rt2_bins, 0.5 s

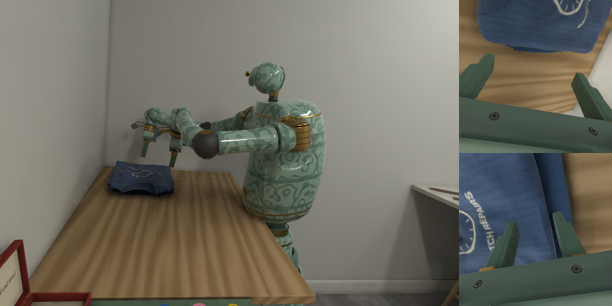R 572 -454 915, 18 18 -97, -6 -98 -19, 45. L 458 -137 989, 6 -52 -85, -5 -85 52, 100. Base. Camera 604 1364 1319, -25 -95 -19, -97 23 11

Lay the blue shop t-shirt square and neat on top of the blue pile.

0 128 127 90 128 129 128 152 128 128 128 128 128 128 24 128 128 128
